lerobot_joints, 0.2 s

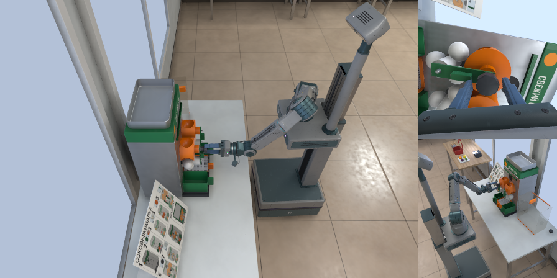R joints -71 58 -38 107 57 -52 -103, 643 314 319, 100 -5 0, 1 25 97, 56. Torso joints 598. Base. Camera 662 1308 1547, -2 -65 -76, -100 4 -1
{"j1.pos": -71.3, "j2.pos": 57.9, "j3.pos": -38.3, "j4.pos": 107.4, "j5.pos": 56.9, "j6.pos": -52.4, "j7.pos": -102.8, "grip.pos": 51, "t1.pos": 598.4, "forward.pos": 0.0, "left.pos": 0.0, "turn_left.pos": 0.0}

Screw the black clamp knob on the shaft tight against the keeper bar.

{"j1.pos": -74.4, "j2.pos": 60.1, "j3.pos": -42.7, "j4.pos": 107.3, "j5.pos": 57.8, "j6.pos": -49.1, "j7.pos": -119.8, "grip.pos": 51, "t1.pos": 598.4, "forward.pos": -0.1, "left.pos": 0.0, "turn_left.pos": 0.0}
